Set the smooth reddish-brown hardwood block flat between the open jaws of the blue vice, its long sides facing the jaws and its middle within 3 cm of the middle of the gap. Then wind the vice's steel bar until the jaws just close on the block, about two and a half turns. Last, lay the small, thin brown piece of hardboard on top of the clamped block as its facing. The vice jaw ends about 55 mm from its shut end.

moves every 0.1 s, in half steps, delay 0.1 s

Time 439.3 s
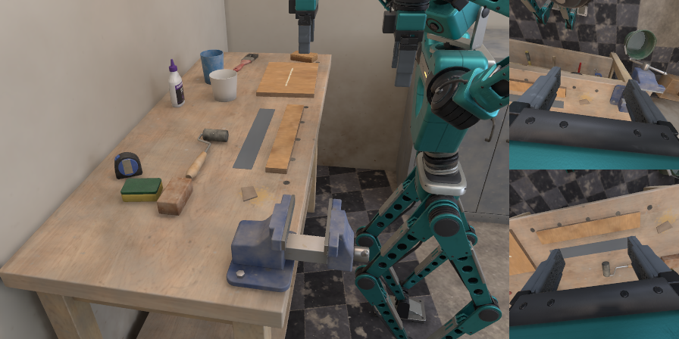C533 R532588539500600500479500402094e581547591 L571581461500600500479500402094e624550416

hold
L492504502509492501500e490514485
L480512507523478504500e480534466
L468520512535464507500e489546459
L460524514546454508500e502556460
L454524515553452505500e510564459
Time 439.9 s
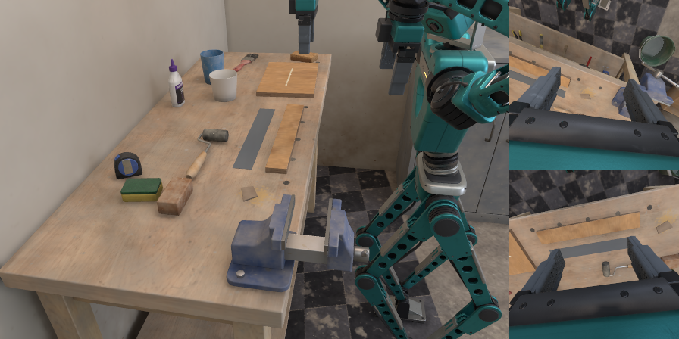C533 R532588538500600500479500402094e581547591 L566584463494598520499520402094e622556410

L450526515555454501500e509564464
L446528518556456500500e513564469
L444526517558458499500e518562476
L440528516559458497500e523554483
L435530516560460495500e522542490
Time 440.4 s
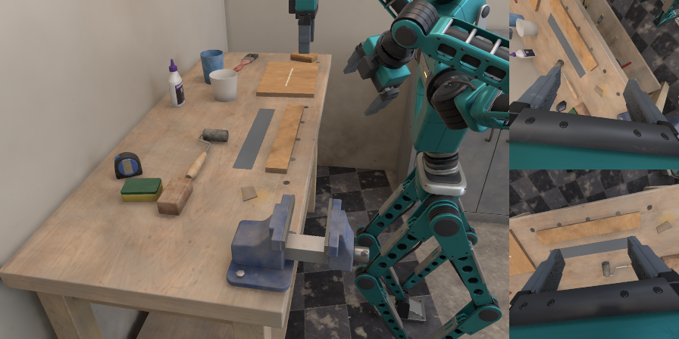C533 R532588539500600500479500402094e581547591 L551592467475574562537567435094e625574400

L432532514560460495500e516534493
L427532511559458497500e511530493
L423534509557454501500
L419534509554450503500
L414534509551448504500
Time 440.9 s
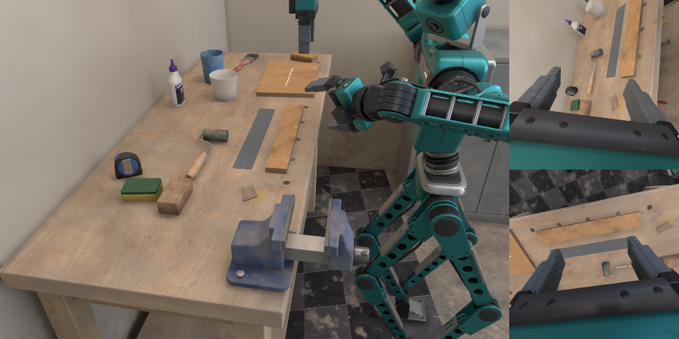C533 R532588538500600500479500402094e581547591 L528602471443529577552585507094e626586397

L411536507549446503500
L409538506547442499500
L409540506544440495500
L410540508541442489500
L412540509540442482500
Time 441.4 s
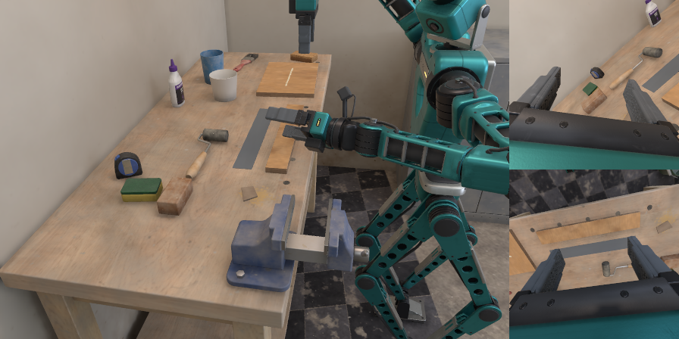C533 R532588538500600500479500402094e581547591 L506611472412503547535570562094e608599393

L414544509538442474500
L418546511535442467500
L424544512533442466500e358518575
L429542512534442469500e373512589
L430540513533440471500
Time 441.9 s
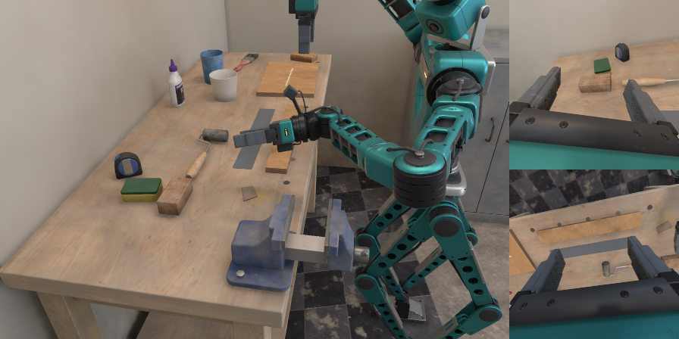C533 R532588539500600500479500402094e581547591 L481624476403523493501533594094e561607411

L434544515535440472500
L434542518535440476500
L436540519534438480500
L438542520537438484500
L439542522538440490500
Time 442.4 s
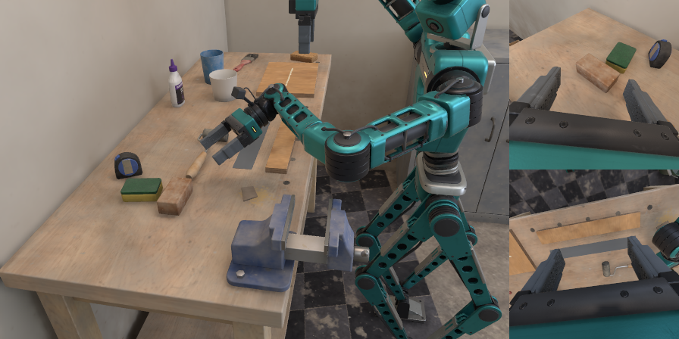C533 R532588539500600500479500402094e581547591 L463636480426550455450505587094e539612441

L443542523534446492500
L450540520528454491500
L459536516524464491500
L468528512517474494500
L479518509512484495500
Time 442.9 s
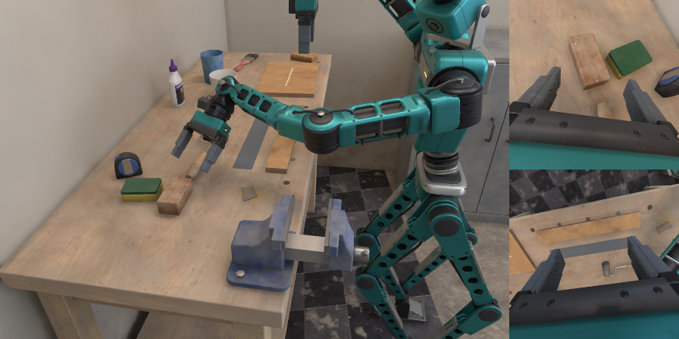C533 R532588539500600500479500402094e581547591 L451645485451567444421492561094e534613465

L489510503
hold
hold
L500500500500500500500
L500500500
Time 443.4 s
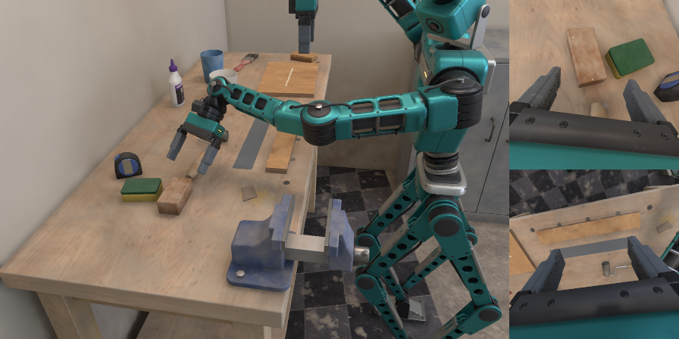C533 R532588539500600500479500402094e581547591 L449646485455569444418491556094e533612473

hold
L501508498
L504524493499496497500
L505536487498492496500
L504538484498492496500
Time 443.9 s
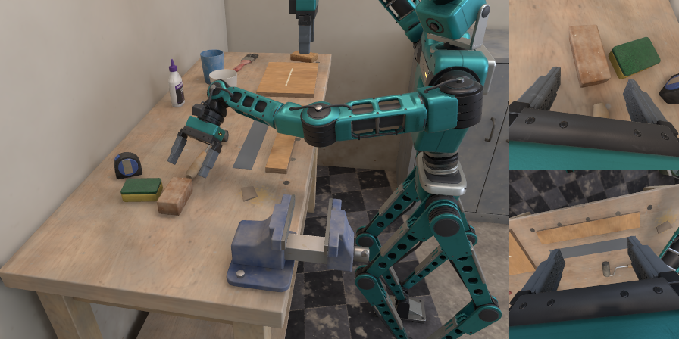C533 R532588538500600500479500402094e581547591 L450651484457570442416493554094e534614474

L500534484498494496500
L494530483
L491526483
L496522484
L505516487498498499500
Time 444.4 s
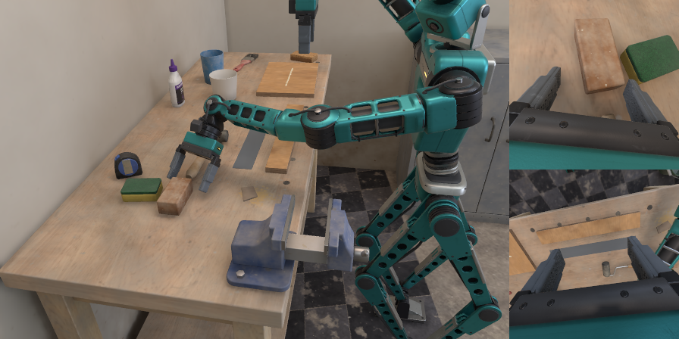C533 R532588538500600500479500402094e581547591 L449658480460570440414495552094e534616475

L519510490
L530504492498498496500
L534502494499498495500
L532502497
L528502495498498496500
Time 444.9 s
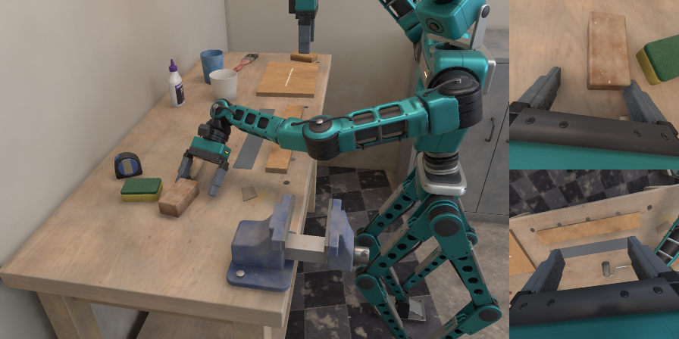C533 R532588539500600500479500402094e581547591 L456660478463570439414498550094e535620466

L523500497
L512500500
hold
L501502498
hold
